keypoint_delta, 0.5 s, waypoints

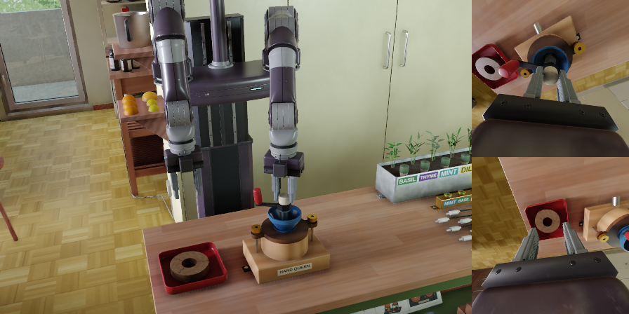R -162 589 1096, 0 100 0, 96 0 27, 49. L 99 597 1061, 1 100 2, 93 0 -36, 30. Base. Camera 807, -2 41 91, 100 5 0

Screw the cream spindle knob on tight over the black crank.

R500500499 L500503500458501474541500519 B500500500
